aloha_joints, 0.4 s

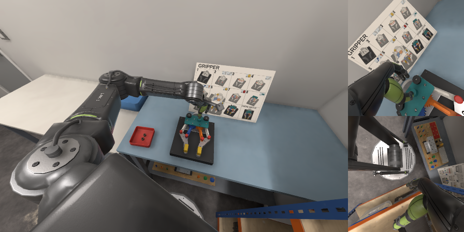R joints -63 8 -1 140 0 -80 -43, 1 -252 755, -43 -49 -76, 48 59 -65, 96, tips 15 -12 123, 21 106 124, 4 106 125, -13 107 122, -28 104 102. L joints 78 45 -87 111 46 -71 67, 517 143 963, 1 -1 -100, -100 9 -1, 38, tips 15 -20 125, 24 -73 125, 6 -73 125, -10 -39 65, -22 -40 58. Torso joints 458. Base. Head 33 49. Camera 86 42 1424, 55 36 -76, 55 -84 0
[1.367, 0.779, -1.514, 1.931, 0.811, -1.237, 1.175, 0.40, 0.015, -0.020, 0.125, 0.024, -0.073, 0.125, 0.006, -0.073, 0.125, -0.010, -0.039, 0.065, -0.022, -0.040, 0.058, -1.106, 0.133, -0.025, 2.450, 0.009, -1.402, -0.747, 1.00, 0.015, -0.012, 0.123, 0.021, 0.106, 0.124, 0.004, 0.106, 0.125, -0.013, 0.107, 0.122, -0.028, 0.104, 0.102, 0.458, 0.000, 0.000, 0.000, 0.578, 0.857]

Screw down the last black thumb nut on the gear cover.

[1.345, 0.910, -1.526, 2.029, 0.754, -1.328, 1.356, 0.40, 0.015, -0.020, 0.125, 0.024, -0.073, 0.125, 0.006, -0.074, 0.125, -0.010, -0.041, 0.066, -0.022, -0.040, 0.059, -1.105, 0.133, -0.024, 2.451, 0.009, -1.402, -0.747, 1.00, 0.015, -0.012, 0.123, 0.021, 0.106, 0.124, 0.004, 0.106, 0.125, -0.013, 0.107, 0.122, -0.028, 0.104, 0.102, 0.458, 0.000, 0.000, 0.000, 0.577, 0.856]
